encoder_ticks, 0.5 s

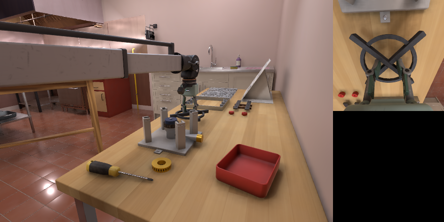R joints 13 87 295 256 0 -87 -12, 1036 -227 53, 0 0 -100, 2 100 0, 40. Torso joints 638. Base. Camera 239 -508 311, 85 44 -28, 44 -90 -4
2195,3042,295,256,2046,1055,1913,40,638,0,0,2048

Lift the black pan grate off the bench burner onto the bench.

2195,3020,295,257,2046,1078,1913,31,638,0,0,2048
